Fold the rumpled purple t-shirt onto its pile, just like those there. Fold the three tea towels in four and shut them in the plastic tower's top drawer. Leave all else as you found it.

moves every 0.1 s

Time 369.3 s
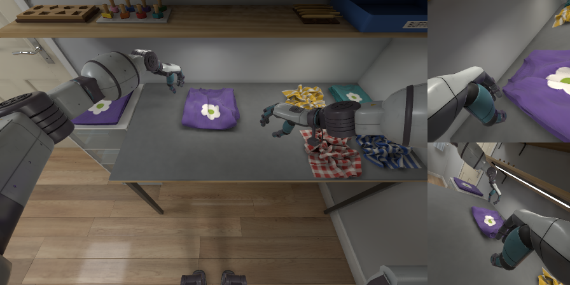C554 R560628370481596523438470573040t521527653i530588654m505588654e662520281 L450642457505599509453510413036t521470654i530414655m505414654e394573326 E500554

R498499502
R497499504501500500500e500505501
R495499505502499499500e501508501
R494499505
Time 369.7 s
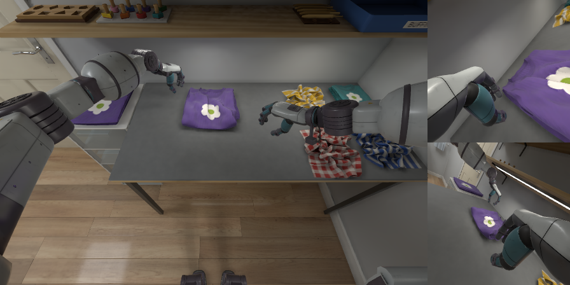C554 R558627371482595524437470572040t521527653i530588654m505588654e662521282 L450642457505599509453510413036t521470654i530414655m505414654e394573326 E500554

R493499506502500499500
R492497508503500499500e499508504
R491497508503500499500e499510504
R491498509502500499500e499510505
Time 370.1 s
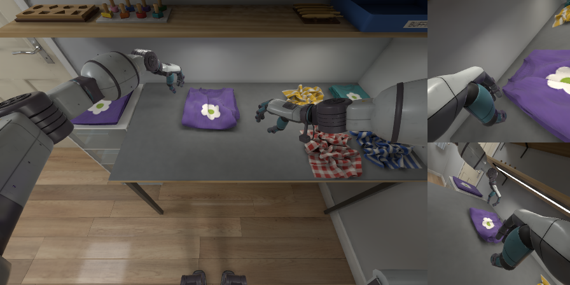C554 R555626374483595527437468571040t521527653i530588654m505588654e661524284 L450642457505599509453510413036t521470654i530414655m505414654e393573325 E500554

R490497510503500499500e498510506
R489498510503500498500e497513507
R488497511503500498500e497514507
R488497510503500499500e496516507
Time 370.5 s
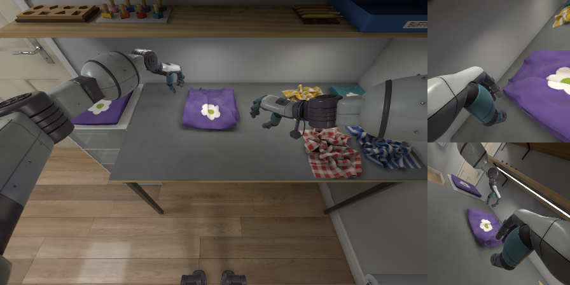C554 R550625379486594531436467570040t521527653i530588654m505588654e659528288 L450642457505599509453510413036t521470654i530414655m505414654e394573326 E500554

R487497510503500499500e498516506
R487496510503500498500e496518507
R487497510503500498500e496519507
R487497510503500498500e496520506
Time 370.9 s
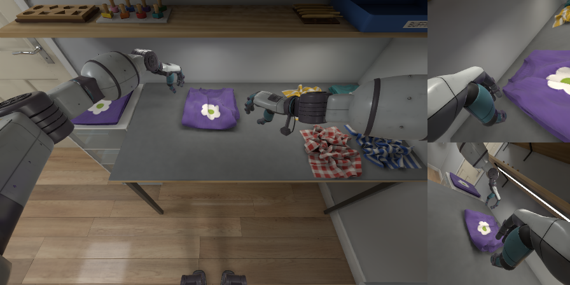C554 R545624384488593534435467569040t521527653i530588654m505588654e658535291 L450642457505599509453510413036t521470654i530414655m505414654e393573326 E500554

R487498509502500498500e496521506
R488497509502500498500e496522505
R489498508501500498500e496523504
R489498507501501498500e496524504
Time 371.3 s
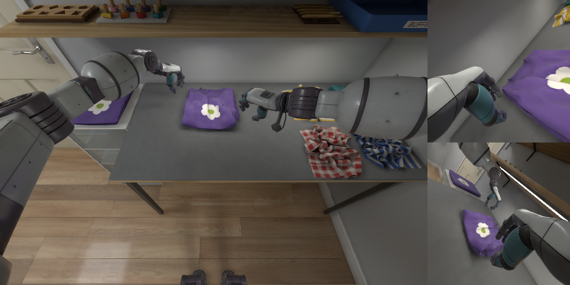C554 R540623388492593536434468568040t521527653i530588654m505588654e656544293 L450642457505599509453510413036t521470654i530414655m505414654e394573326 E500554

R490498506500501498500e495524503
R491499505500500498500e496526501
R493497505500500498500e496525500
R494501503499500498500e495527500
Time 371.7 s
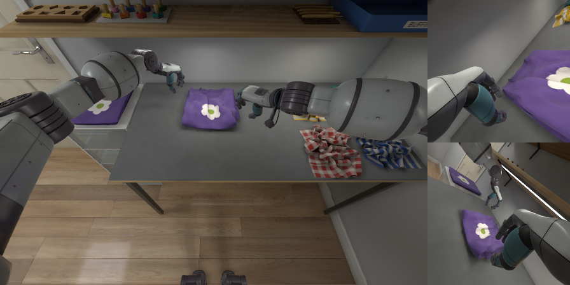C554 R536622389495594535434471569040t521527653i530588654m505588654e654554294 L450642457505599509453510413036t521470654i530414655m505414654e394573326 E500554

R495500502498500498500e496527498
R497500502498500499500e496526497
R499502501497500499500e496526495
R501502500497499498500e496527494
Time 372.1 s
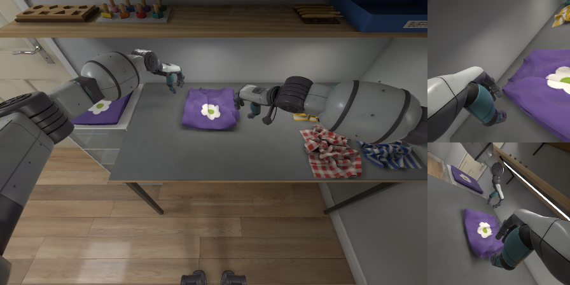C554 R535623390497595531433475570040t521527653i530588654m505588654e652565293 L450642457505599509453510413036t521470654i530414655m505414654e393573326 E500554

R502501499497499498500e496526493
R503504497497499499500e496526492
R505502497497498499500e497525491
R507502496496498499500e496524490
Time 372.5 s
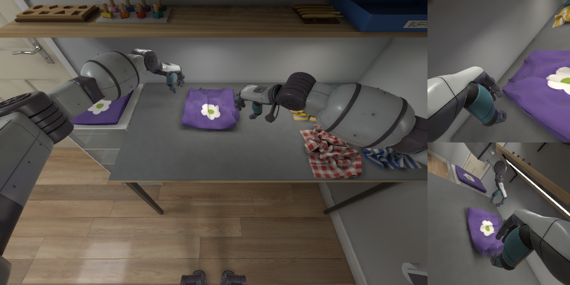C554 R537623388498597526431480569040t521527653i530588654m505588654e650575290 L450642457505599509453510413036t521470654i530414655m505414654e393573325 E500554

R508504495495498499500e496524489
R509503495496498500500e496522488
R510505494496498500500e497522487
R511505493496498500500e497521487
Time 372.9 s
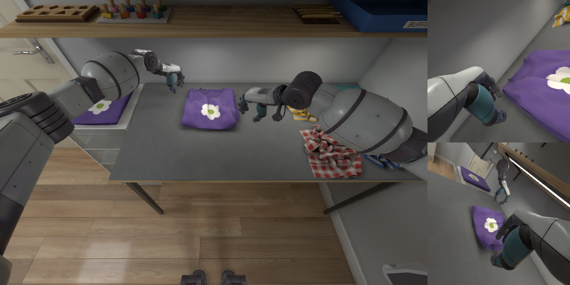C554 R541626386497598519429484568040t521527653i530588654m505588654e649585285 L450642457505599509453510413036t521470654i530414655m505414654e394573326 E500554

R512504493496498500500e497520487
R512504493496498500500e497518487
R512504492497497500500e497517487
R512504492497497500500e498516487
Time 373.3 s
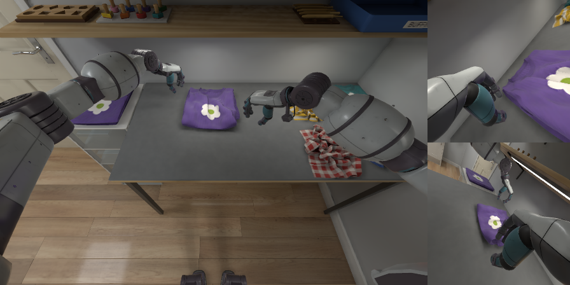C554 R547627382496599514426487566040t521527653i530588654m505588654e648593279 L450642457505599509453510413036t521470654i530414655m505414654e393573326 E500554

R513504492497498501500e498515487
R512504493497498501500e498513488
R512503493497498500500e498511489
R511504493497498500500e498510489
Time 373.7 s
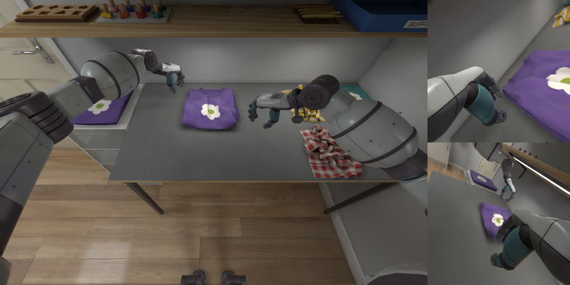C554 R552629379494599510424489564040t521527653i530588654m505588654e647599273 L450642457505599509453510413036t521470654i530414655m505414654e393573326 E500554

R510503493498498501500e498510489
R509503494498498501500e498509490
R509503494498498500500e499507492
R508502495e499505493
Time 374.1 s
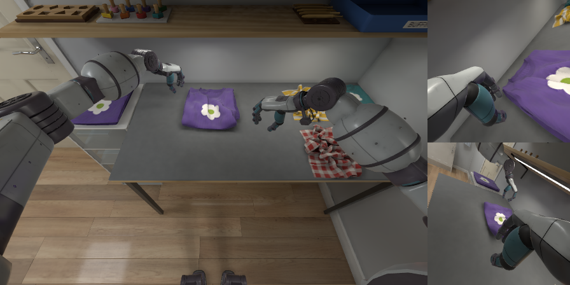C554 R556630376493599507422490562040t521527653i530588654m505588654e646602269 L450642457505599509453510413036t521470654i530414655m505414654e393573326 E500554

R506502496499499501500e499505494
R504501497499499501500e499504496
R504501498e500502498
R502500499e500501499
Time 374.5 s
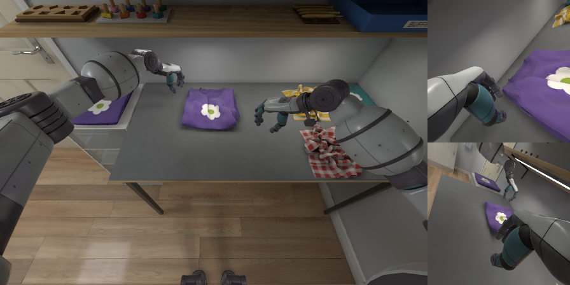C554 R558630375492599506422490562040t521527653i530588654m505588654e646604267 L450642457505599509453510413036t521470654i530414655m505414654e393573325 E500554

hold
R500500500
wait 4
R500501501
hold
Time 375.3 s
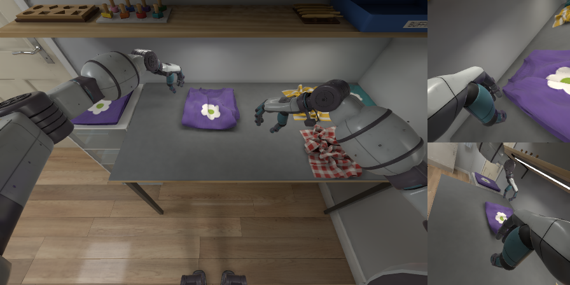C554 R558631375492599506422490562040t521527653i530588654m505588654e646604267 L450642457505599509453510413036t521470654i530414655m505414654e393573326 E500554

hold
hold
R491504517499506499500t500497500i500503500m500503500 L505500487499498501500t500502499i500498500m500497500
R482508535498512499500t500494500i500507500m500507500 L509500475498497501500t500506499i500494500m500494500
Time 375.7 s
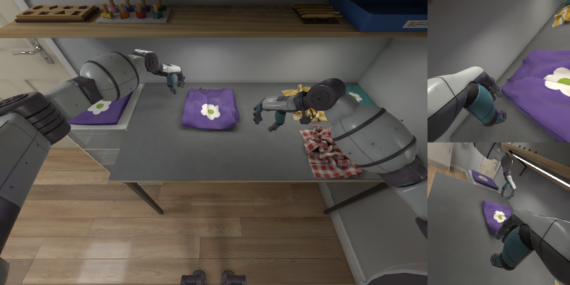C554 R555632380493600506426491566043t521526653i530590654m505590654e644605269 L451642453504600508454509412038t521471653i530413655m505412654e391573325 E500554

R476510543498514499500t500491500i500510500m500510500 L511500470498496501500t500509500i500491500m500491500
R476510544498515498500 L510501471497496501500t500510500i500491500m500491500
R477510543498515498500 L512500470497496501500i500494500
R478510543499515498500 L513499470497496501500e486496491
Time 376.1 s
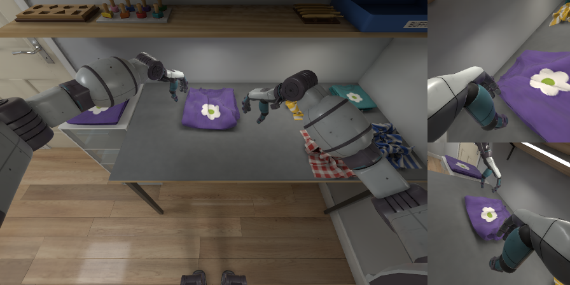C554 R546636398496600502441496581060t521518653i530598654m505599654e629612284 L456642440502600505460506409058t521481653i530403655m505403654e384572319 E500554

R479510543499515498500 L512499470497496501500e487495492
R478510543499516497500 L512499470497496501500
R477511543499516497500 L511501470497496501500
R478510540499514498500 L511500472497497501500
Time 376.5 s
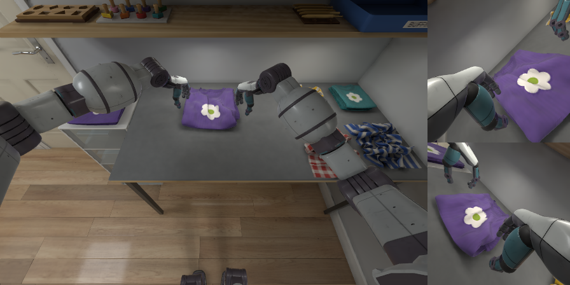C554 R537641415499600499460500592060t521518653i530598654m505599654e612615298 L461642428500600502465502406060t521482653i530402655m505402654e378572316 E500554

R486506526500509499500 L506499483
L503500494
L502500499499500500500
hold
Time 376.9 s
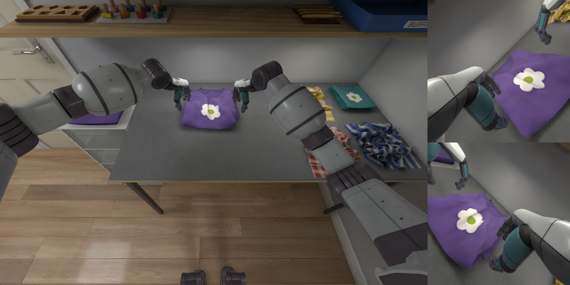C554 R535642420499600500465500594060t521518653i530598654m505599654e605615303 L462642425500600500466500406060t521482653i530402655m505402654e377572315 E500554

B501500500
B509501500
B523503500
B538506501
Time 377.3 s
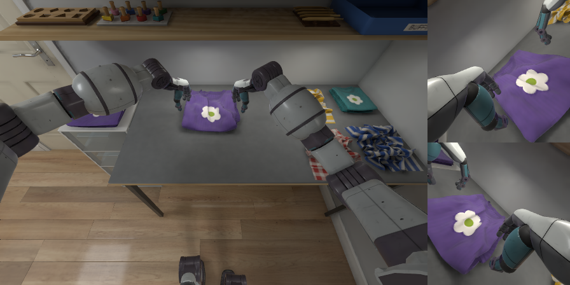C554 R535641421499600501465499594060t521518653i530598654m505599654e605615303 L462640426500600501466501406060t521482653i530402655m505402654e377572315 E500554

B549508501
B555508500
B553507500
B544506501
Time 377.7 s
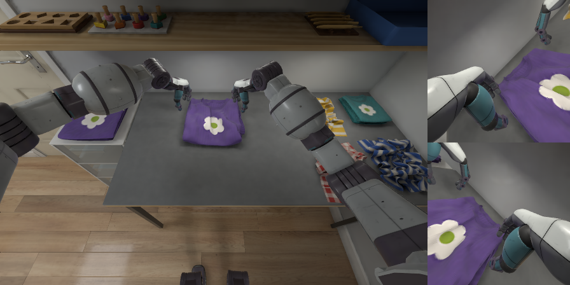C554 R535643419500600499465500594060t521518653i530598654m505599654e606615298 L462643424500600500466500406060t521482653i530402655m505402654e378572311 E500554

B530505501
B514502500
hold
hold
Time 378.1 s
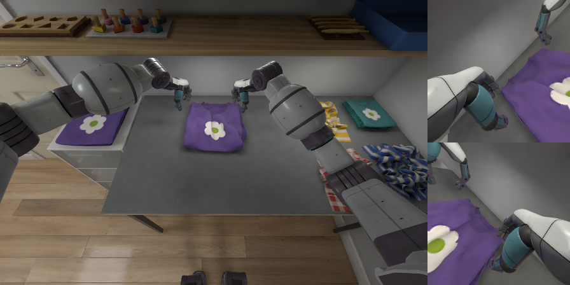C554 R535642420500600500465500594060t521518653i530598654m505599654e605615303 L462642424500600500466500406060t521482653i530402655m505402654e378572315 E500554

hold
hold
hold
hold
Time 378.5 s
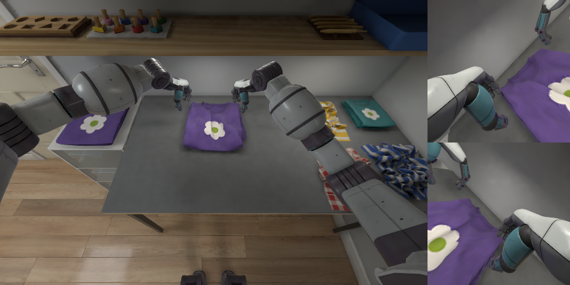C554 R535642420499600500465500594060t521518653i530598654m505599654e605615302 L462642424500600500466500406060t521482653i530402655m505402654e377572314 E500554

hold
hold
L500499499
hold
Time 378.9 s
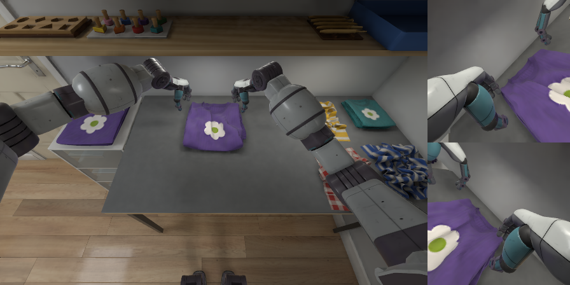C554 R535642420499600500465500594060t521518653i530598654m505599654e605615303 L462642425500600500466500406060t521482653i530402655m505402654e377572315 E500554

R498502506499501500500 L503502505499499500500
R495505518498504499500 L512505517498496501500
R492508529496506499500 L519507527496494501500
R492510534496507498500 L523509531496494502500
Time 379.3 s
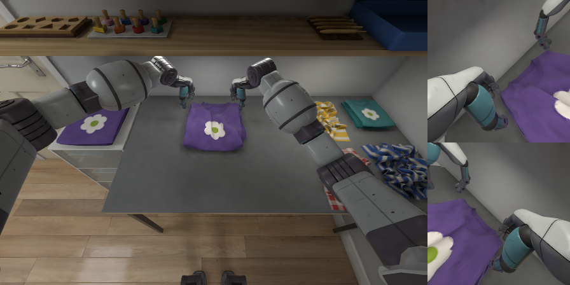C554 R532644428500600495471504596060t521518653i530598654m505599654e599613308 L467644432500600496472496404060t521482653i530402655m505402654e385573320 E500554

R492510534496507498500 L522509532496494502500
R491509533496507498500 L522508530496493502500
R492506527497506498500 L519504525497494502500e539497520
R496502515 L513498516500497501500e522494512
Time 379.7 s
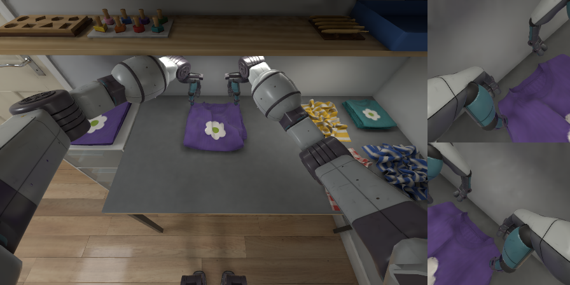C554 R529647440502599489480511597060t521518653i530598654m505599654e587607318 L475648441498599489479489403060t521482653i530402655m505402654e403574329 E500554

R502500499500500500500 L502500500500500500500 B500500500
hold
hold
hold
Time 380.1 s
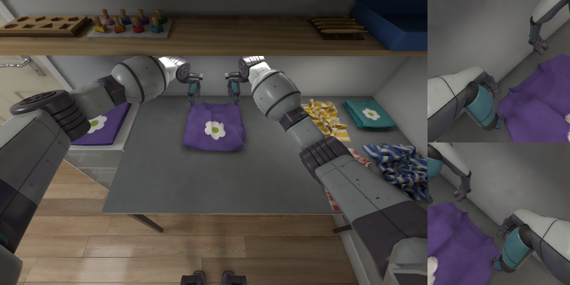C554 R529647439502599490479511597060t521518653i530598654m505599654e586607319 L474648441499599489480489403060t521482653i530402655m505402654e403575329 E500554

hold
R501509499 L502504500
R501514500 L502508500
R501512500 L501509499
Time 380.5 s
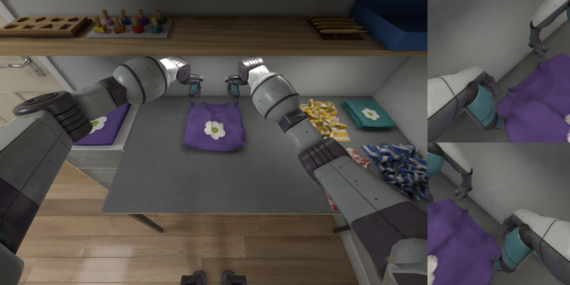C554 R529651439502599489479511597060t521518653i530598654m505599654e585608318 L475651441498599489479489403060t521482653i530402655m505402654e403575330 E500554

hold
hold
hold
hold
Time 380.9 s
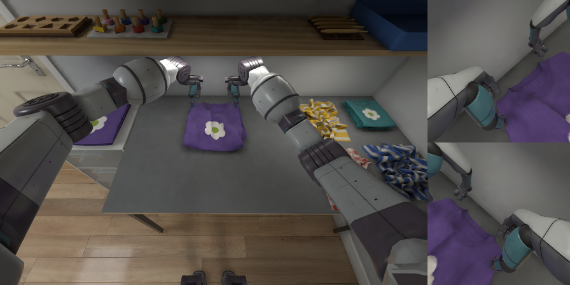C554 R529651439502599489479511597060t521518653i530598654m505599654e585608318 L475651441498599489479489403060t521482653i530402655m505402654e403576330 E500554

hold
R500500500 Le500505499
R500500500 Le503516495
Le506525492
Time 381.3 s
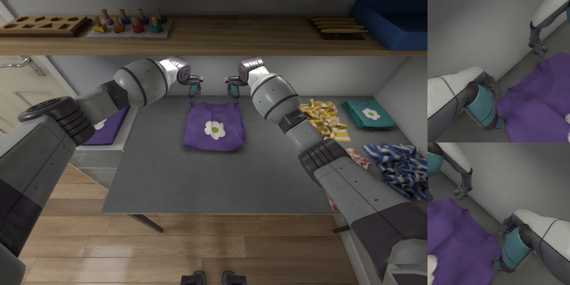C554 R529651438502599489479511597060t521518653i530598654m505599654e585609318 L475651441499599489479489403060t521482653i530402655m505402654e404579328 E500554

L500499500e508527491
Le510528491
Le512527491
Le514526491
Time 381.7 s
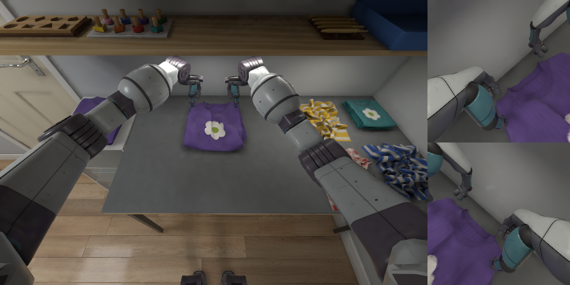C554 R529651439502599489479511597060t521518653i530598654m505599654e586609318 L474650441499599489479489403060t521482653i530402655m505402654e408590325 E500554

Le516525491
Le518525491
Le519524492
Le520523492
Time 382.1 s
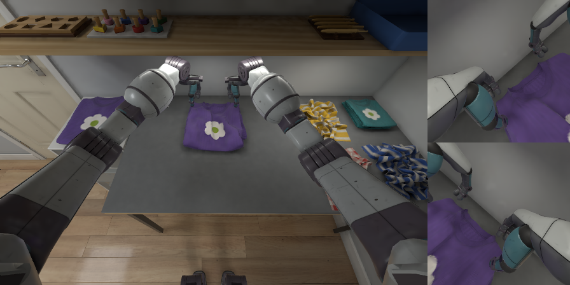C554 R529651439502599489479511597060t521518653i530598654m505599654e585608318 L474651441499599489479489403060t521482653i530402655m505402654e415601321 E500554

L501500500e522522492
Le524520492
Le526518493
Le525516493
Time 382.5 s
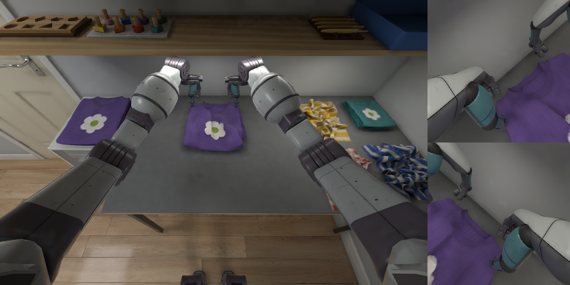C554 R529651439502599490479511597060t521518653i530598654m505599654e586608318 L474651441499599489480489403060t521482653i530402655m505402654e425610318 E500554

hold
hold
hold
hold
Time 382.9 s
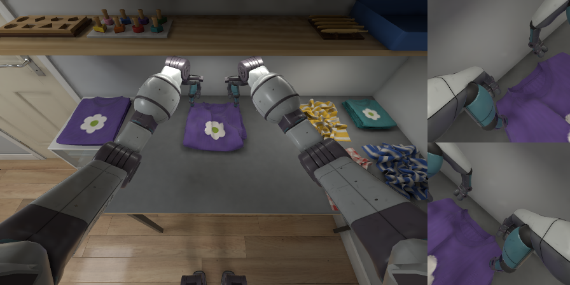C554 R529651439502599490479511597060t521518653i530598654m505599654e586608318 L474651441498599489480489403060t521482653i530402655m505402654e429612317 E500554

hold
R504506505 L503504506501500500500
R506511510501501500500 L505509511
R505514508 L504512509
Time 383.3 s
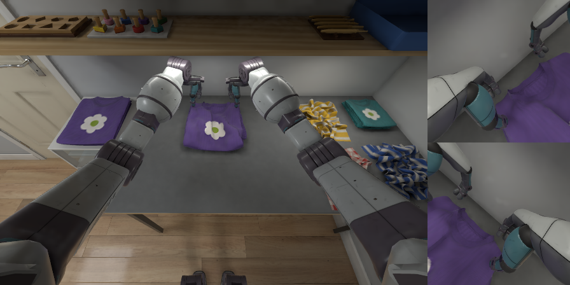C554 R531654441502599490480510597060t521518653i530598654m505599654e585608319 L476653444498599490480490403060t521482653i530402655m505402654e430611318 E500554

R502513503 L502512504
R500512500 L501511500
R499511499 L500511499
R500510500 L500509499
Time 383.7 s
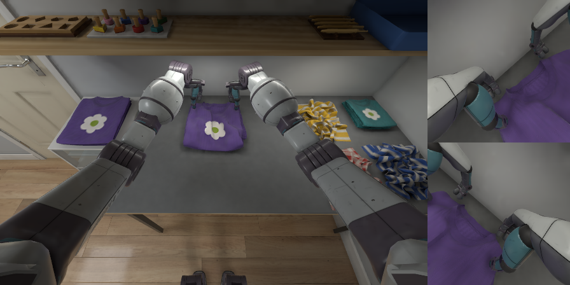C554 R531659441502599490480510597060t521518653i530598654m505599654e584609318 L476658445498599490480490403060t521482653i530402655m505402654e432611318 E500554

R500509500 L500509499
R500507500 L500508500
R500507500 L500508500
hold
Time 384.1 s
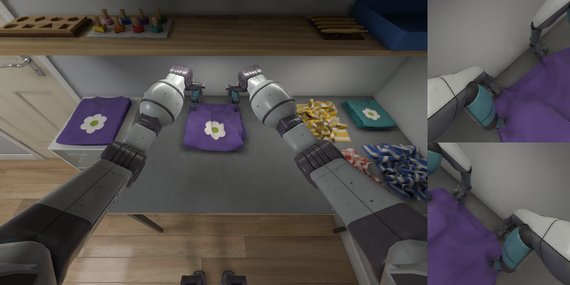C554 R531662441502600490480510597060t521518653i530598654m505599654e583610317 L476661444498599490479490403060t521482653i530402655m505402654e432612317 E500554

R500502500
hold
hold
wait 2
R500501499t500506500i500497500m501496500 L500500500t500495500i500503500m500503500
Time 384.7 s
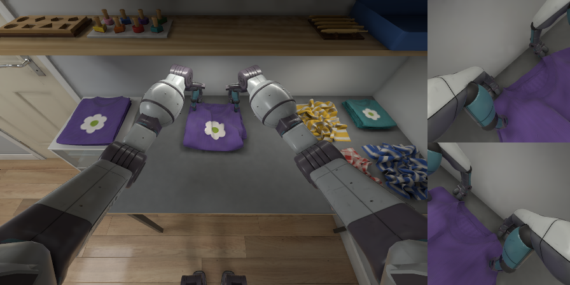C554 R531662441502599490480510597060t521518653i530598654m505599654e583610317 L476661444498599490480490403060t521482653i530402655m505402654e432612317 E500554

Rt500508500i500495500m501495500 L499501499t500494500i500505500m500505500
R500501498m500495500 L499501498i500505500
R500501498t500505500i500495500m500495500 L499501498t500496500i500505500m500505500
R501501498t500504500i500495500m500495500 L500500498t500496500i500505500m500505500
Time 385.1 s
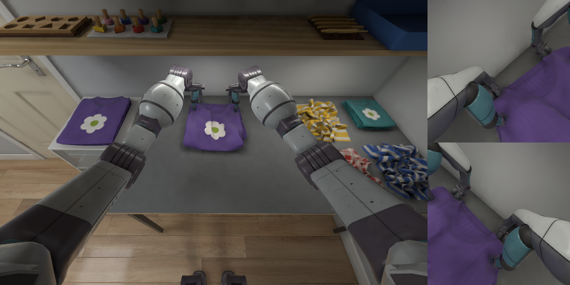C554 R531662440502599490480510597047t521524654i530592654m506592654e583611317 L475661443498599490480490403047t521476653i530409655m505408654e432613317 E500554

R501501498t500504500m500495500 L500501498i500505500m500505500
Rt500505500i500496500m500495500 L500501498t500496500i500505500m500505500
R500502498t500505500i500496500m500495500 L500501498t500496500i500505500m500505500
Rt500505500i500496500m500495500 Lt500496500i500505500m500505500
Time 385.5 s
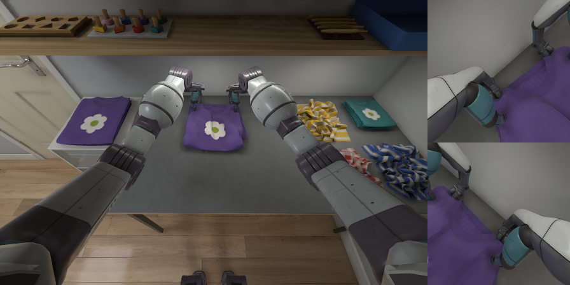C554 R531663439502599490480510597038t521528654i530587654m506585654e584611316 L475661442498599490480490403037t521472653i530415655m506415654e431614316 E500554

R501502498t500506499i500496500m500495500 L499501498t500496500i500505500m500505500
Rt501506499i500496500m500495500 L499501498t500495500i500505500m500505500
R501502498t501506500i500496500m500495500 L499501498t500495500i500506500m500505500
Ri500495500m500495500 L500501498t500495500i500506500m500505500
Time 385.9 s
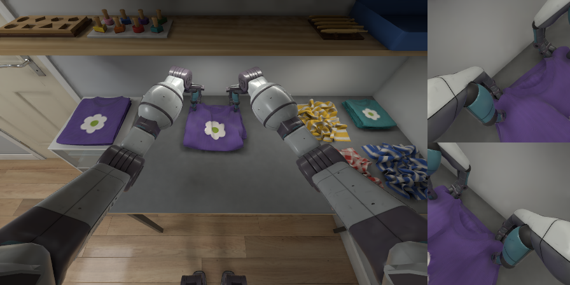C554 R531663439502599490480510597028t521532654i530582655m506579655e585612315 L475661442498599490480490403027t521468653i530420655m506421654e431614315 E500554

R501502499t500505500i500495500m500495500 L500502498t500495500i500506500m500505500
R501502498t500506500i500495500m500495500 L500502498t500494500i500507500m500505500
Rt500507500i500495500m500495500 Lt500494500i500507499m500505500
R501503498t500507500i500495500m500494500 L499502499t500493500i500508499m500505500
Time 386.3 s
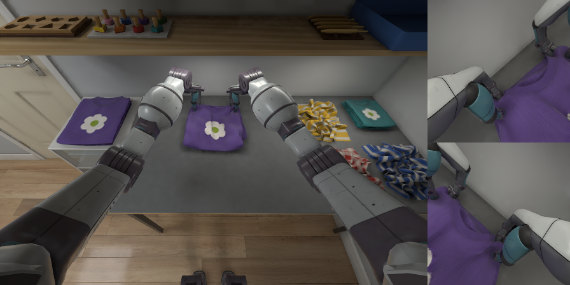C554 R531662438502600490480510597019t521536654i530577655m506574655e585612315 L475662441498599490480490403016t521464654i530427655m506427655e430615315 E500554

Rt500503499i500494500m500494500 L499502498t500493499i500507499m500505500
R501504498i500494500m500494500 L499502498t501492499i500506500m500505500
Ri500493499m500493499 L499502499t501497499i500507499m500506499
R501504498i500493499m500493499 L499502499i500508499m500506499
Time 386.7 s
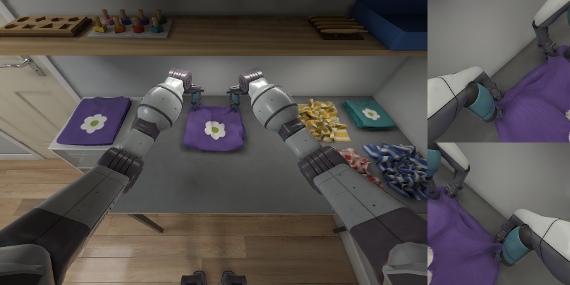C554 R531663437502600490480510598012t521537653i530571655m506568655e586613314 L475662440498599490479490403008t521461654i530431656m505433654e430616314 E500554

R501504498i500493500m500493499 L498503498i500503499m500505500
R501504497i500494500m500494499 L498503498m500505500
R501504497i500493499 L498503497t501492498i499508497m501502499
Rt501508498i500493497m500497498 L499503498t502478493i499518493m501505496
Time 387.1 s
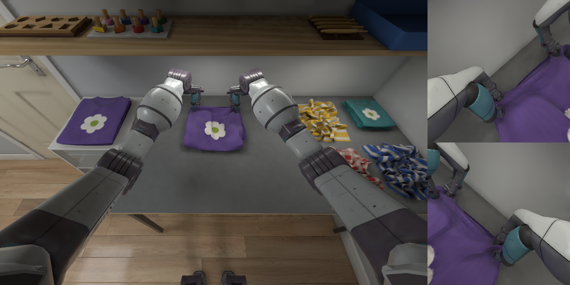C554 R532663436502600491480510598005t521538653i530565655m506562655e586613314 L475662439498600490479490403005t521460653i530433655m506436655e429616313 E500554

Rt502523494i499485494m501492496 Lt504465487i498526489m501509494
Rt504535487i498478489m501488494 Lt505462484i498528487m501511494
Rt505537484i498476488m501487493
Rt504537484i498475488m501487493 Lt505463484m501512494
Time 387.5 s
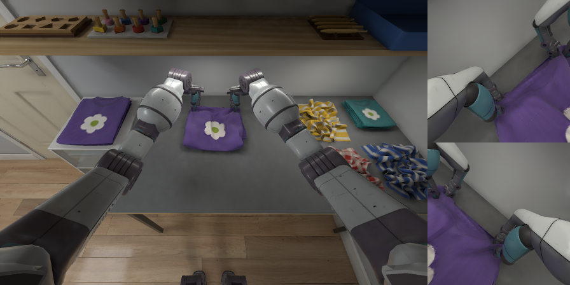C554 R532663436502600490480510598000t522543652i531562654m504560654e586613314 L475662439498599490479490403001t521457653i530435655m507437654e429616313 E500554

Li498528487
Ri497475488 Lt505462484i498529487
Rt505537484i498474487 Lm500512494
Lt505461483i497529486m500513494
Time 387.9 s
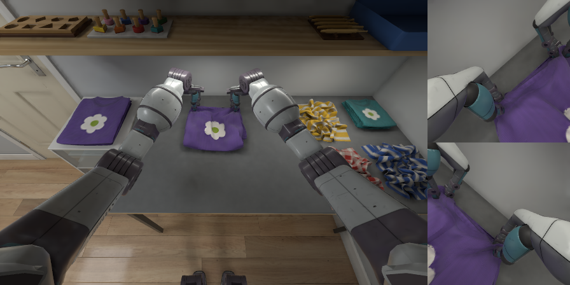C554 R532663436502600491480510598000t522543653i530562655m504559654e587613314 L475662439498599490480490403000t521458653i531436655m506438654e429616313 E500554

Li497529486
Lt505460483m501513494
R500503499500500500500i498473487 L498503500501500501500
R500500498502500500500 L499499498503500500500
